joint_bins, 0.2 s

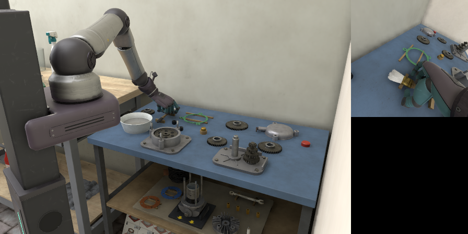R joints -39 79 -2 62 -56 48 149, 624 287 14, 25 13 -96, 46 -89 0, 25, tips 17 19 107, 17 74 107, 6 44 68, -10 42 60, -22 40 54. Torso joints 795. Base. Camera -256 -797 572, 60 70 -38, 76 -65 -1

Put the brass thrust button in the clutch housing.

128 128 128 128 128 128 128 64 128 128 128 127 127 128 128 128 132 128 126 130 129 128 130 128 128 128 128
